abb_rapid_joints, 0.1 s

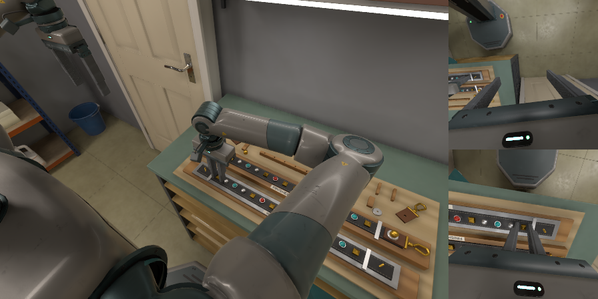R joints 77 18 -87 119 -102 94 -76, 455 -1 47, 0 0 -100, 7 100 0, 23. L joints 119 73 -84 124 -63 112 -123, 401 398 333, 0 0 -100, 0 100 0, 128. Torso joints 711. Base. Camera 118 -285 666, 54 39 -74, 51 -86 -8
T_ROB_R: MoveAbsJ [77.3,17.9,-87.4,118.6,-101.5,94.4,-76.1], vmax, fine, tool0;
T_ROB_R: g_MoveTo 23.1;
T_ROB_L: MoveAbsJ [118.5,72.8,-84.0,124.2,-62.8,111.8,-122.9], vmax, fine, tool0;
T_ROB_L: g_MoveTo 128.0;
Set_torso [711.3];
Set_base [0.0,0.0,0.0];

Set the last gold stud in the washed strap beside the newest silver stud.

T_ROB_R: g_MoveTo 28.1;
